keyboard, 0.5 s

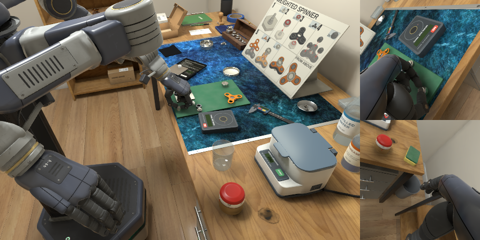R -184 407 247, 0 100 0, 97 0 -26, 96, tips 15 -12 123, 21 106 124, 4 106 125, -13 107 122, -28 104 102. L -29 579 751, 0 100 0, -97 0 24, 2, tips 18 -34 106, 19 -57 108, 7 -44 64, -10 -42 58, -21 -41 52. Base. Camera 594, -3 65 76, 100 5 0

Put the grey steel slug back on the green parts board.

L> z5 thumb 0 5 1 index -1 -8 1 middle 0 1 4 ring 0 1 2 little 0 1 2
